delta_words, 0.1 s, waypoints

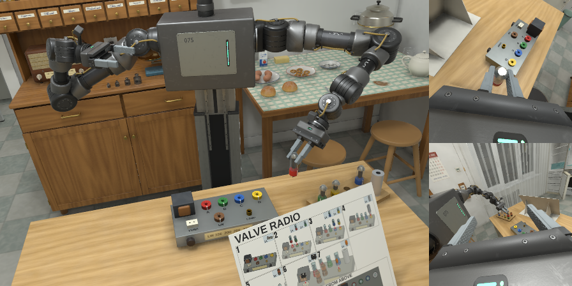R -325 389 1185, 96 7 -27, -27 2 -96, 110. L 213 721 1033, -62 64 -45, -58 0 81, 25. Base. Camera 912, -4 53 85, 100 7 0

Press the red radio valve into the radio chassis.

R right 0 L left 60 down 7 near 11 cw 9 close 11 B500500500
